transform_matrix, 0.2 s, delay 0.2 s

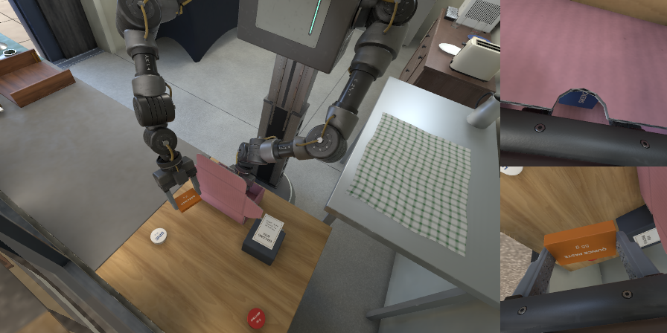R 629 -27 217, 14 43 -89, -95 31 0, 73. L 439 35 21, 46 -1 -89, 4 100 0, 50. Base. Camera 901 270 895, -57 -23 -79, -50 86 11
right matrix: -0.275 -0.951 0.140 0.629 -0.847 0.308 0.433 -0.027 -0.455 0.001 -0.890 0.217; gripper: 0.073
left matrix: -0.889 0.041 0.456 0.439 0.039 0.999 -0.015 0.035 -0.456 0.005 -0.890 0.021; gripper: 0.050
base: 0.000 0.000 0.000

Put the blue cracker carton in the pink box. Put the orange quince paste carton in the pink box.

right gripper: 0.071
left matrix: -0.889 0.040 0.456 0.439 0.038 0.999 -0.013 0.035 -0.456 0.005 -0.890 0.022; gripper: 0.064
